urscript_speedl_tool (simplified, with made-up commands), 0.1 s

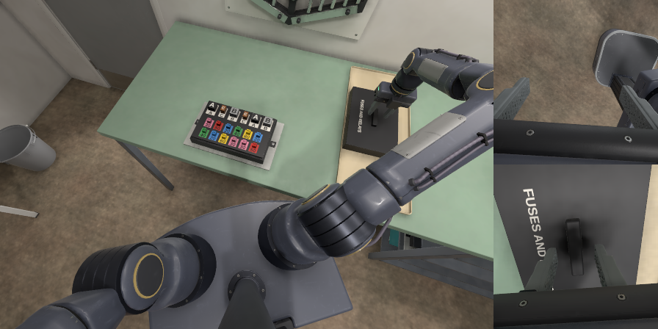R 483 670 504, 0 100 0, 96 0 -28, 45. L -496 388 16, 0 100 0, 94 0 35, 110. Base. Head -15 66. Camera 744, 0 91 40, 100 0 0

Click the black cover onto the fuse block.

right: speedl(in_tool([0.003, -0.003, 0.061, 0.00, 0.00, 0.00]), a=5)
right: rq_move(151)
left: speedl(in_tool([0.000, 0.000, 0.000, 0.00, 0.00, 0.00]), a=5)
left: rq_move(0)
set_base([0.000, 0.000, 0.00])
set_head([0.00, 0.00])
